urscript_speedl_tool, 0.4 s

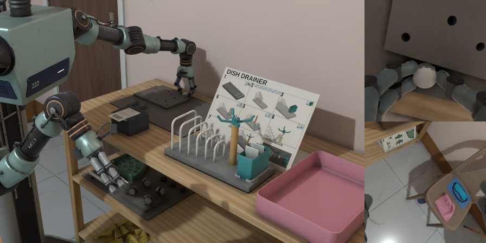R -156 615 919, 58 75 -30, 13 -45 -88, 126, tips 0 -75 146, 12 74 147, -12 74 147. L 27 800 1991, 0 100 0, -87 0 49, 21, tips 0 21 145, 12 -17 146, -12 -17 146. Base. Camera 1606, 1 43 90, 100 -1 0

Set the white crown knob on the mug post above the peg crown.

speedl(in_tool([0.000, 0.000, -0.001, 0.00, 0.00, 0.00]), a=5) # right
rq_move(0) # right
set_thumb([0.000, 0.000, 0.000]) # right
set_index([0.000, 0.000, 0.000]) # right
set_middle([0.000, 0.000, 0.000]) # right
speedl(in_tool([0.054, -0.085, -0.128, 0.13, 0.07, -0.10]), a=5) # left
rq_move(242) # left
set_thumb([0.000, 0.000, 0.000]) # left
set_index([0.000, 0.000, 0.000]) # left
set_middle([0.000, 0.000, 0.000]) # left
set_base([0.000, 0.000, 0.000])
